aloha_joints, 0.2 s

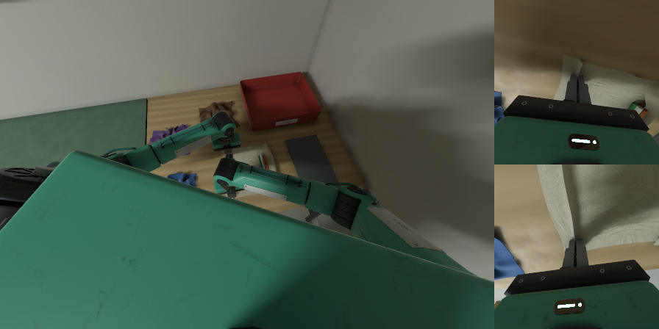R joints 41 -4 -93 82 41 -85 60, 351 164 13, 0 0 -100, 50 -87 0, 2. L joints 25 34 -47 91 41 -86 68, 524 245 13, 0 0 -100, 50 -87 0, 2. Torso joints 787. Base. Head 18 62. Camera 115 21 779, 44 14 -88, 31 -95 0
[0.436, 0.594, -0.825, 1.588, 0.717, -1.500, 1.187, 0.02, 0.723, -0.065, -1.623, 1.440, 0.723, -1.488, 1.047, 0.02, 0.787, 0.000, 0.000, 0.000, 0.315, 1.082]

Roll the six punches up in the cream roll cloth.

[0.433, 0.596, -0.825, 1.585, 0.716, -1.496, 1.186, 0.01, 0.720, -0.066, -1.625, 1.433, 0.723, -1.484, 1.044, 0.02, 0.786, 0.000, 0.000, 0.000, 0.313, 1.083]
